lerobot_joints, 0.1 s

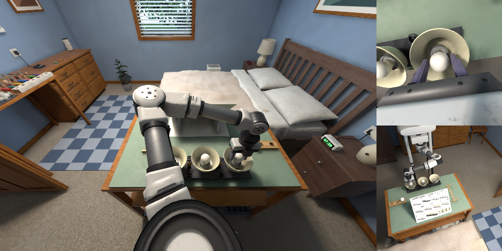R joints -25 105 96 123 81 77 -99, 566 -237 133, 0 0 -100, 5 -100 0, 53. Torso joints 665. Base. Head 0 45. Camera 251 0 659, 71 0 -71, 0 -100 0
{"j1.pos": -25.1, "j2.pos": 104.9, "j3.pos": 96.4, "j4.pos": 123.4, "j5.pos": 80.7, "j6.pos": 76.5, "j7.pos": -99.4, "grip.pos": 48, "t1.pos": 664.7, "forward.pos": 0.0, "left.pos": 0.0, "turn_left.pos": 0.0, "pan.pos": -0.1, "tilt.pos": 44.9}

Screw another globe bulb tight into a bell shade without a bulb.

{"j1.pos": -25.1, "j2.pos": 104.9, "j3.pos": 96.4, "j4.pos": 123.4, "j5.pos": 80.7, "j6.pos": 76.5, "j7.pos": -99.3, "grip.pos": 42, "t1.pos": 664.7, "forward.pos": -0.1, "left.pos": 0.0, "turn_left.pos": 0.0, "pan.pos": -0.1, "tilt.pos": 44.9}
